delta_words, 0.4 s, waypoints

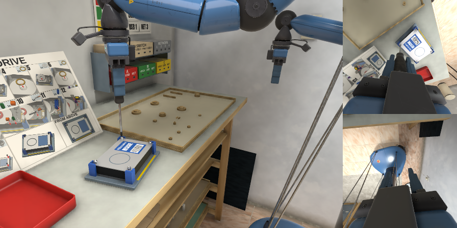R 430 210 967, -1 100 0, 39 0 92, 45. L -139 170 623, 0 100 1, 33 1 -94, 30. Base. Camera 360, 1 36 93, 100 -2 0

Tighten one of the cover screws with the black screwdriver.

R right 0 L up 2 ccw 51 close 30 B500500500
